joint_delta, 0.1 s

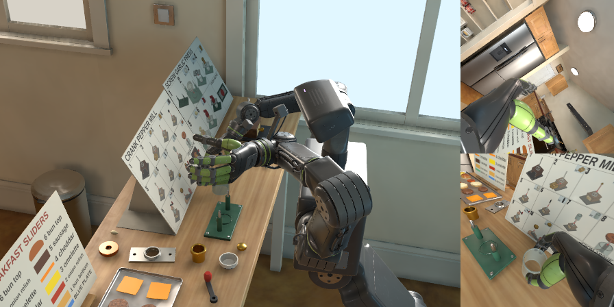R joints 102 97 -107 123 105 -46 9, 364 -302 70, -13 40 -91, 95 30 0, 51, tips 15 13 124, 23 79 125, 6 80 125, -10 40 62, -21 39 56. L joints 9 146 53 139 -109 109 15, 320 251 536, 98 12 17, 13 -99 -9, 96, tips 15 12 123, 21 -106 124, 4 -106 125, -13 -107 122, -28 -104 102. Torso joints 394. Base. Camera 79 1352 1291, 13 -82 -56, -99 -15 1

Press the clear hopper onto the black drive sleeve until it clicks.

R514528539517478465568485t501522496i499488499m500488498r500500497l500501498 B500500500
